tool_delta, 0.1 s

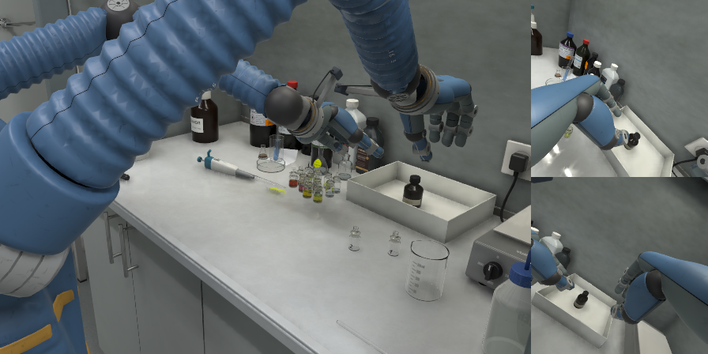R 365 361 1039, 29 90 32, 61 -44 66, 34, tips 26 45 198, 37 105 200, 7 105 200, -22 105 194. L 267 424 1194, 82 56 7, 12 -6 -99, 25, tips 26 -39 198, 27 -110 200, 11 -70 119, -19 -65 106. Camera 595, 0 39 92, 100 -1 0

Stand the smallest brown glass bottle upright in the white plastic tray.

R500500500500500500501t500500500i500500500m500500500 L497502448499498500501t500500500i499500500m500499500r500500500
